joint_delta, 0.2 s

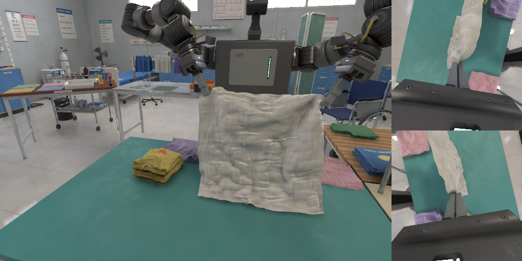R joints 121 39 -103 106 -59 24 82, 544 -159 1129, 16 45 -88, 99 -10 12, 2. L joints 117 40 -99 95 -67 31 60, 568 200 1127, 9 -46 -88, -99 5 -13, 2. Torso joints 719. Base. Camera 1242 -55 1277, -91 -18 -37, -19 98 0

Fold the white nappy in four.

R537528511525498546523498 L511532537527502544531498 B500500500
